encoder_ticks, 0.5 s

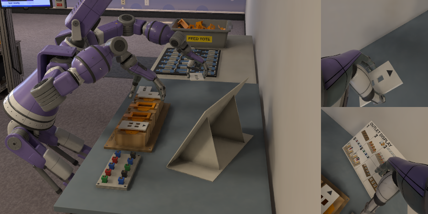R joints 117 91 -54 123 87 -84 33, 430 -361 248, 0 0 -100, 100 0 0, 96, tips 15 -12 123, 21 106 124, 4 106 125, -13 107 122. L joints 139 49 -118 78 82 -45 37, 674 310 99, 1 0 -100, -100 -4 -1, 66, tips 15 -4 124, 24 -85 125, 6 -85 125, -10 -42 56. Torso joints 333. Base. Camera 491 -1868 843, -1 92 -39, 100 0 0
3383,3079,1433,3448,3034,1088,2421,96,15,-12,123,21,106,124,4,106,125,-13,107,122,3633,2609,704,2931,2983,1532,2471,66,15,-4,124,24,-85,125,6,-85,125,-10,-42,56,333,0,0,2048

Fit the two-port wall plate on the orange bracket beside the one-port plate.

3383,3078,1433,3448,3033,1087,2422,96,15,-12,123,21,106,124,4,106,125,-13,107,122,3632,2608,704,2929,2985,1532,2469,51,15,-13,124,23,-80,125,6,-80,124,-10,-42,56,333,-65,-61,2085
